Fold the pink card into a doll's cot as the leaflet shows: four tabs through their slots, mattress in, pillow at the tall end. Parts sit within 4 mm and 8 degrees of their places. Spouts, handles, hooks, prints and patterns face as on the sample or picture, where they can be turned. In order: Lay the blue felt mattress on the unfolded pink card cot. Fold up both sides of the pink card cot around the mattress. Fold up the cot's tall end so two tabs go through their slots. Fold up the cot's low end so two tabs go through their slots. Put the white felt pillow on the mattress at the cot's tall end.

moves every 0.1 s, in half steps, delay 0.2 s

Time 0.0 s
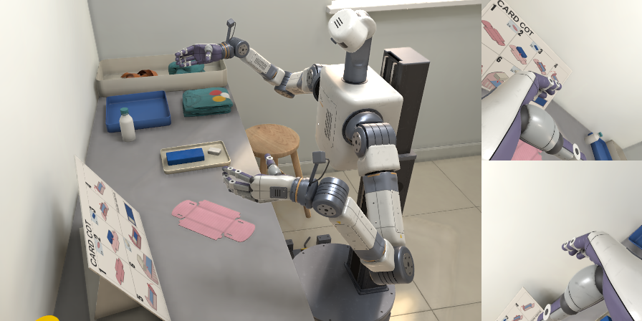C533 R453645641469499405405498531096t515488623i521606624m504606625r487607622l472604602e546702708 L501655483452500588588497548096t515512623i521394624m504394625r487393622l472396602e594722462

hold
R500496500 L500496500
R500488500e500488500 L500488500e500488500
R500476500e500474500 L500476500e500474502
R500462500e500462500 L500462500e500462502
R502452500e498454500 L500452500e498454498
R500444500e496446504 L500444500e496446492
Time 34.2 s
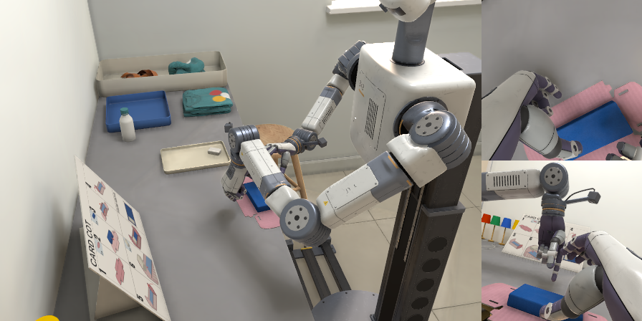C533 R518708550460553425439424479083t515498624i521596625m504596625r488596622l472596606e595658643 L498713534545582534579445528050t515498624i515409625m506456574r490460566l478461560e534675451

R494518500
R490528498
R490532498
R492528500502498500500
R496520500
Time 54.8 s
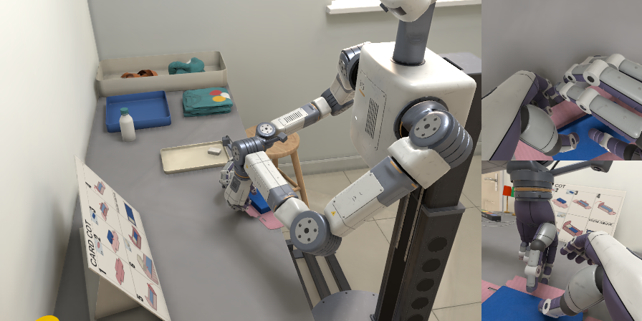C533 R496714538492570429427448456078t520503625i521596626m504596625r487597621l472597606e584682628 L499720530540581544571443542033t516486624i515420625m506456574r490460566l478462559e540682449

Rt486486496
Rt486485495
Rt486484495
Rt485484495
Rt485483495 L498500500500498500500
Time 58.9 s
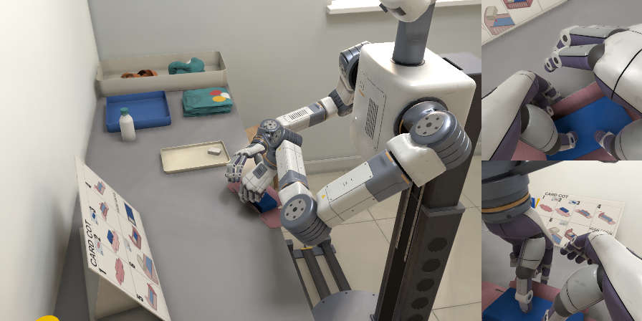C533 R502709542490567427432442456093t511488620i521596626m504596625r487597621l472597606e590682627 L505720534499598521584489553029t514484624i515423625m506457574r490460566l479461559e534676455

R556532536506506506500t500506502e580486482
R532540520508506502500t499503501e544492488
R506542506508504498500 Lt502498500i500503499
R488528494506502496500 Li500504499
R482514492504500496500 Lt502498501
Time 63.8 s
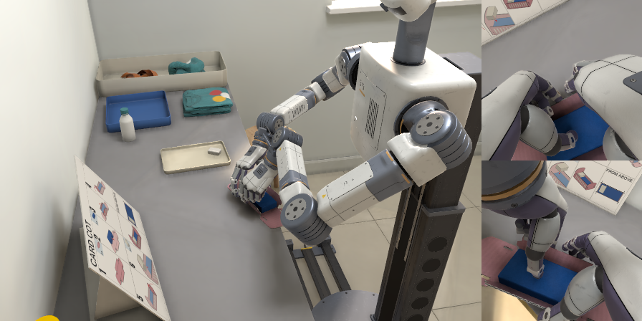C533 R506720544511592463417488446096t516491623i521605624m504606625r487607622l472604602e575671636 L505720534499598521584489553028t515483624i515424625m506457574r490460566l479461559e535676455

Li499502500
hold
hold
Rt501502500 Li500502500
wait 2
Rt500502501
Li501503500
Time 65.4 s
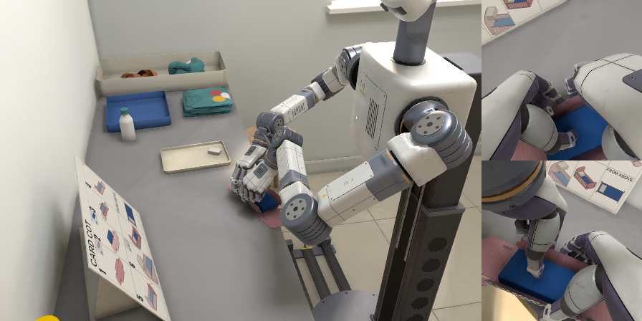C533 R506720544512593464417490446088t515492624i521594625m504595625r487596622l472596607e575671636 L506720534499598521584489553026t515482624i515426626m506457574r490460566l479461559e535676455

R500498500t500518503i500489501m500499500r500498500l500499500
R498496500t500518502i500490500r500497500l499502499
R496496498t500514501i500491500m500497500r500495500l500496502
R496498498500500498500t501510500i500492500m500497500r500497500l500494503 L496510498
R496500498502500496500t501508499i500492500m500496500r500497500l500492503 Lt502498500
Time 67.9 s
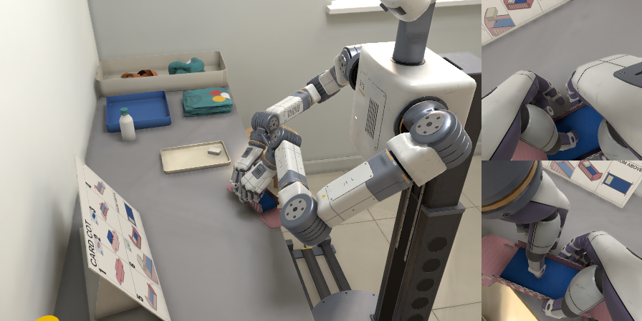C533 R505720544518593468417497445065t516504625i521584625m504585625r487585621l473591609e571673634 L504720534499598521584490553029t516484625i515424626m506457574r490460566l479461559e534676455

R494504498t500504500i500498500 L498506496
R492504496 L496504496t498497499
R492504496t499503500 L496502496
Rt499503500
hold
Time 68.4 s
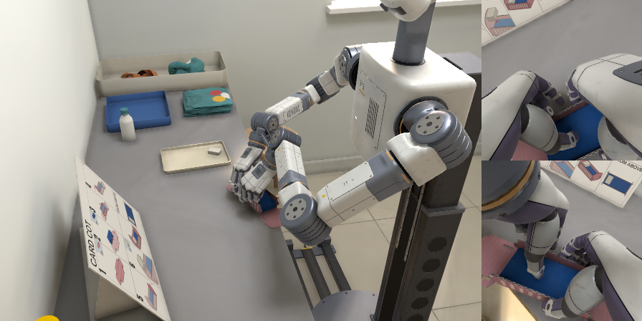C533 R504721543518593468417497445064t516505624i521584625m504585625r487585621l473591609e571673634 L504720533499598520584490554029t515484625i515424626m506457574r490460566l479461559e534676454

Rt499503500
Rt499502500 Lt499499500
Ri500499500
R498504498
R496506498
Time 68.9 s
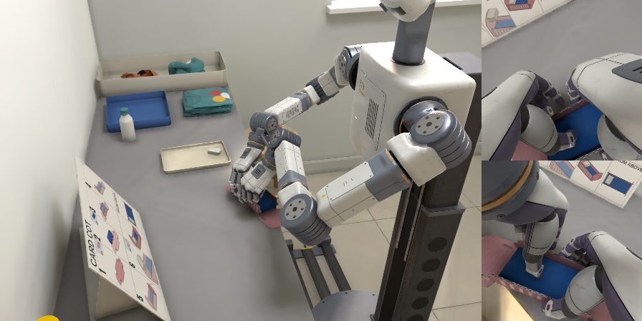C533 R504721543518593468417497445065t516504624i521584625m504585626r487584621l473591609e570674633 L504720533499598520584490554027t514482624i515424626m506457574r490460566l479461559e534676454

Lt500500501e514518504
Le524530506
L500498500e524530508
L500488498e512512504
L502472494500500502500
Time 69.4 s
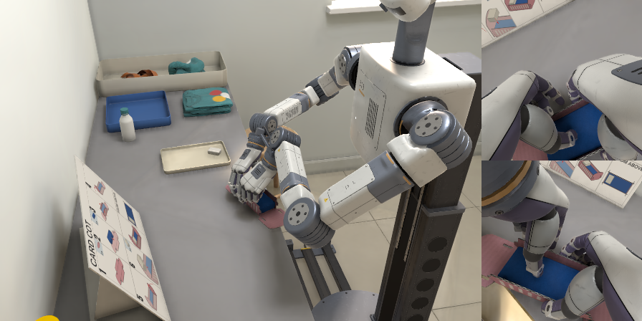C533 R503721543518593468417497445066t516503624i521584625m504585625r487584621l473591609e570674633 L504720533499598520584490554027t515482625i515424626m506457574r490460566l479461559e537679455

L510456486500500508500t500501500
L526454476498502516500
L544468468498504526500
L556486466498506534500
L556502472498506536500e526526468
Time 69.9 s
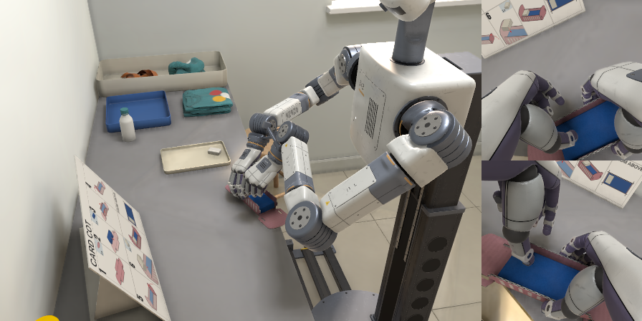C533 R503721543518593468417497445066t516503624i521584625m504585625r487584621l473591609e570674633 L507711529491598519585497553028t514483625i515424626m506457574r490460566l479461559e538680453

L552510480498506536500e566562480
L548516486498504536500e578568484
L546518488496504536500e566550484
L540520492496506538500e550532486
L540524494498506538500e550530484
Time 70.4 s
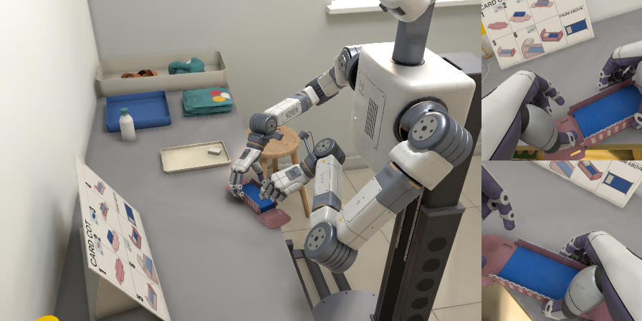C533 R503721543518593468417497445066t516503624i521584625m504585626r487584621l473591609e570674633 L520712523461590519584525549028t514483625i515424626m506457574r490460566l479461559e549690445

L540522496500506536500e550528486
L540522494498504536500e550526486
L538524494498504538500e552524488
L536530494498506538500e552524488
L532540494496506534500e552522490
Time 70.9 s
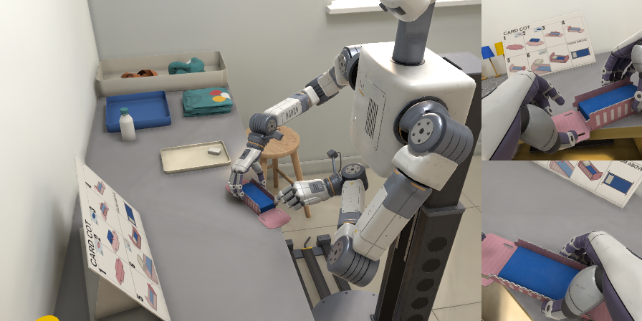C533 R503721543518593468417497445066t516503624i521584625m504585626r487584621l473591609e570674633 L529717521435573520573553544028t514483625i515424626m506457574r490460566l479461559e562697442

L522548494496504528500e552518492
L500546488496502518500e542512490
L482536482496500510500e532508482
L468514478e524502476
L466494478e516498472
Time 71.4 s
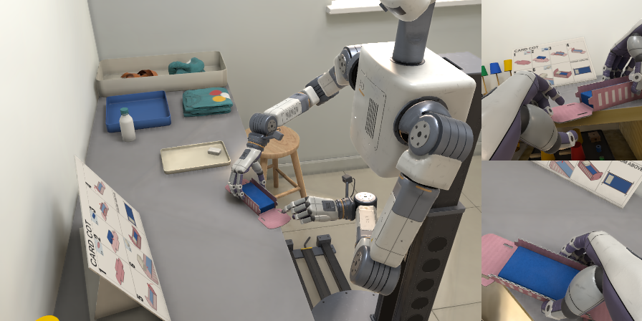C533 R503721543518593468417497445066t516503624i521584625m504585625r487584621l473591609e570674633 L533726519420556520559570540028t514483625i515424626m506457574r490460566l479461559e575702439

L478474486e504496478
L490460494
L490456498502500498500
L482458494504500494500
L472462490506500490500t501499499
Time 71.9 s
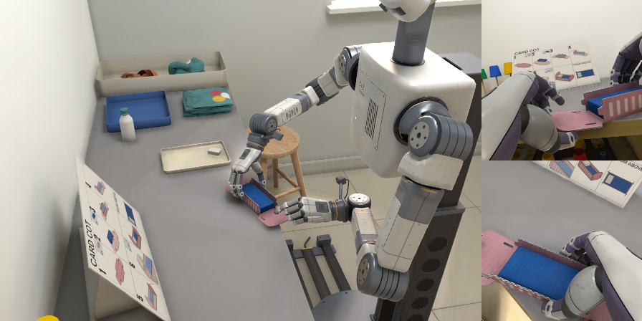C533 R503721543518593468417497445066t516503624i521584625m504585625r487584621l473591609e570674633 L528722515419556520559571539028t514483625i515424626m506457574r490460566l479461559e578702434

L468466490508500488500
Rt499504500 L468470496510500488500
L476476500508500490500
L488488500504500494500
hold
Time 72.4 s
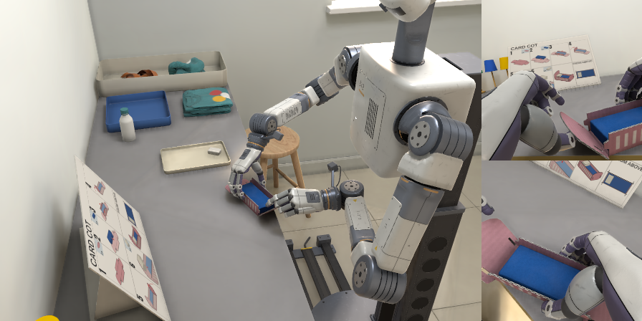C533 R503721543518593468417497445066t516503624i521584625m504585625r487584621l473591609e570674633 L521714514424561523564563543028t515483624i515424626m506457574r490460566l479461559e574700430

L500500500
Rt499503500
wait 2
Lt501499501
R502500500 L502500500
Le494496498
Lt501499500
hold
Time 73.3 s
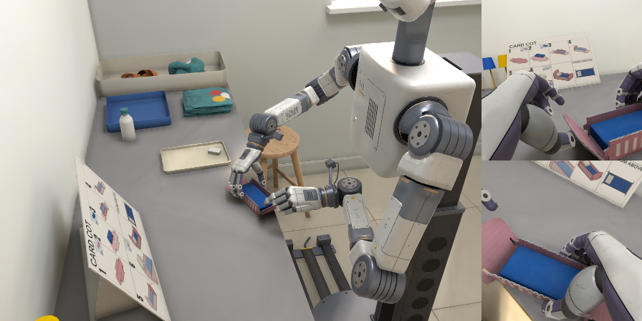C533 R503722543518593468417497445066t515504624i521584625m504585625r487584621l473591609e570674633 L520712514426563525566561544028t515483625i515424626m506457574r490460566l479461559e574700430

hold
hold
Rt499508501i499496500m500499500r500499500
Rt500513500i499494500m500497499
Rt500516500i499492500m500496499r500498500l500499500 Lt500500499
Rt500513500r500497500
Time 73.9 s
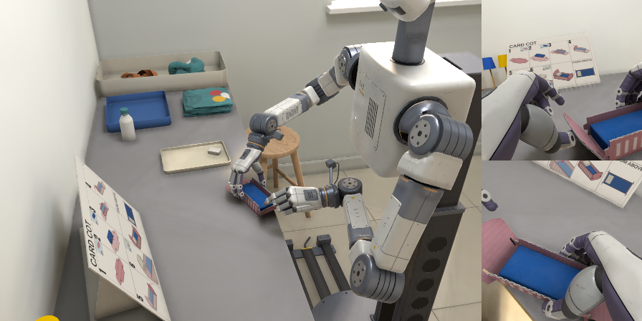C533 R503721543518593468417497445065t515504624i521584625m504585625r487584621l473591609e570674633 L520712514426563525566561544027t515482625i515424626m506457574r490460566l479461559e573699430

R500504500i500492499m500495499r500498500l500499500
R498508498t500509500m500495500l500498501
R498508498
R496508498i500494500m500497500
Ri500495500l500501500
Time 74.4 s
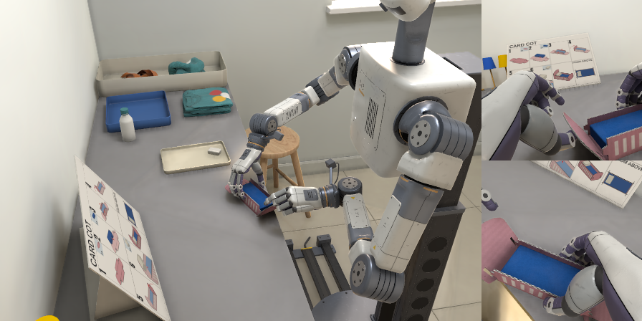C533 R503722543518593468417497445059t515509625i521582625m504583625r487583621l473590609e570674633 L520712514426563525566561544028t515483624i515424626m506457574r490460566l479461559e573699430

R498508498t499510499i500496500m500498500r500499500 Lt500500501
hold
Rt499509500m500499500
Rt499507500i500497500l499502499
Rt499505500i500498500m501500500
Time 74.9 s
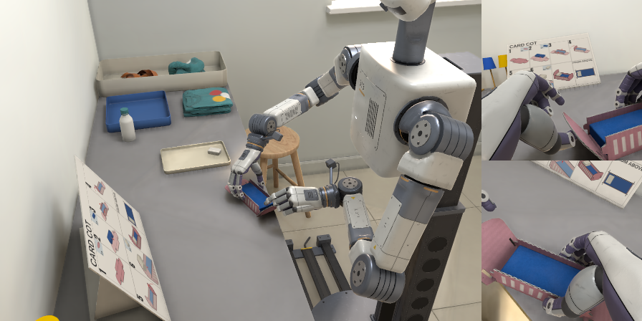C533 R503722542518593468417497445059t516507624i521581625m504582625r487582621l473589609e570675632 L520712514426563525566561544028t515483624i515424626m506457574r490460566l479461559e573699430

R500506500t499504500
R500504500
Rm499500500
Rt499505500l500503499
hold
Lt500500499
hold
R500502498t499502500i500499500l500501500
Rt500499500i500501500r500501500l500501500
R498502498t500498500i500502500m500502500r500502500 Lt501500500
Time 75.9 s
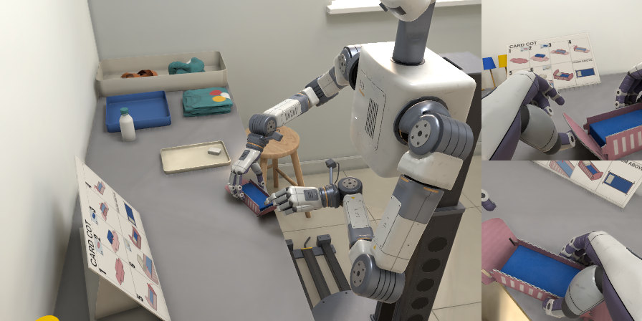C533 R503722542518593468417497445060t516507624i521582625m504583625r487582621l473589609e570675632 L520712514426563525566561544028t515483624i515424626m506457574r490460566l479461559e573699430

Rr500502500l500498501
Rm500502500
hold
Lt501500501
Rt500503500
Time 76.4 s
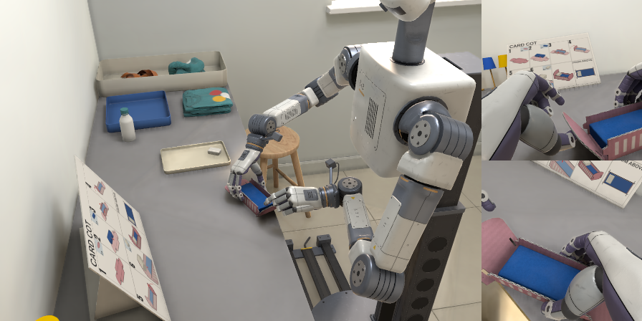C533 R503722542519593468417497445067t516502624i521584625m504584625r487584621l473588609e569675632 L520712514426563525566561544028t515483624i515424626m506457574r490460566l479461559e573699430

Rl500499500
R500502500t499506501i500498500m500499500r500495500l499502500
Rt499507501l499501500
R498504498
Rt500505500r501500500
Rl501500500
hold
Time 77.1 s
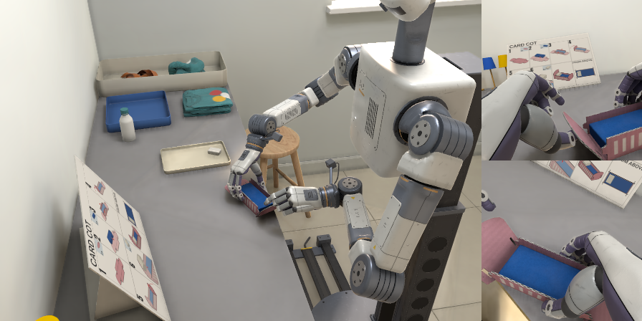C533 R502722542518593468417497445064t515504624i521583625m504584625r487582621l472589609e569675632 L520712514426563525566561544028t515483625i515424626m506457574r490460566l479461559e573699430

Rr499500500
Lt500500499
L498500500
L496498500500502498500
L494498498
L492498498502502498500
L492496500
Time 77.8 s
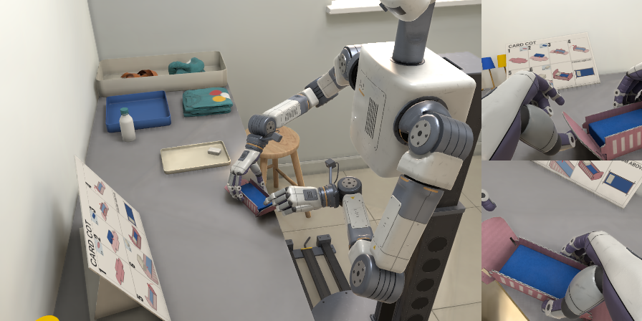C533 R502722542518593468417497445064t516505624i521583625m504584625r487582621l473589609e569675632 L520712514427563525567560544028t515483624i515424626m506457574r490460566l479461559e573699430

Rt499504500 L490496500502502498500
L490496500502502498500
L488496498502502498500t500499501
L490494502
L492494504500502498500
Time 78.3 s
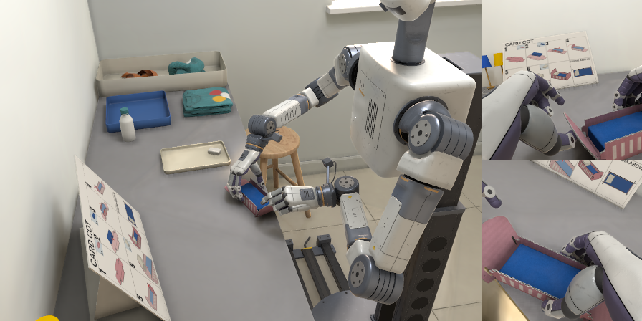C533 R502722542518593468417497445064t516505624i521583625m504584625r487583621l473589609e569675632 L518711514428564527568558544028t515483624i515424626m506457574r490460566l479461559e572698429

L494494508
L494494508t501499500
L494494508
L494496508
L494496508
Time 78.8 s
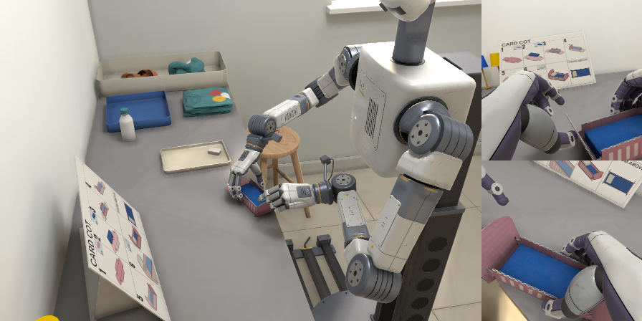C533 R502722542518593468417497445064t516505624i521583625m504584625r487583621l473589609e569675632 L516710515429565528569558543028t515483625i515424626m506457574r490460566l479461559e571698429

L494496510
L494496510t501499499
L494496510
L494498508
L494498508
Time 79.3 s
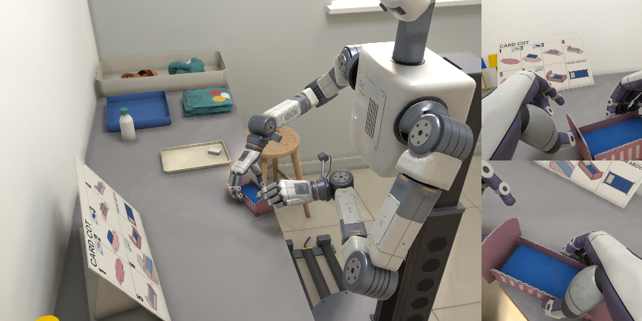C533 R502722542518593468417497445064t516505624i521583625m504584625r487583621l473589609e569675632 L514708518429565528569558543027t515482624i515424626m506457574r490460566l479461559e570698432

L494498508e490500510
L492498510e488500510
L494500510e492500510
L494500508
L498500504t502500501
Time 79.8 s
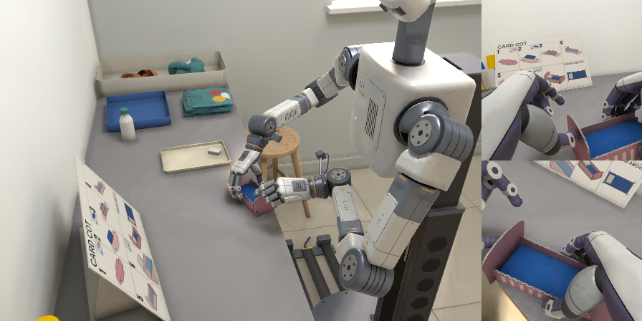C533 R502722542518593468417497445064t516505624i521584625m504584625r487583621l473589609e569676632 L513708520429565528569558543027t514482624i515424626m506457574r490460566l479461559e568699434

L502498498
L504498492t503500501
L506498490
L506496490t501500500
L506496490t499500500
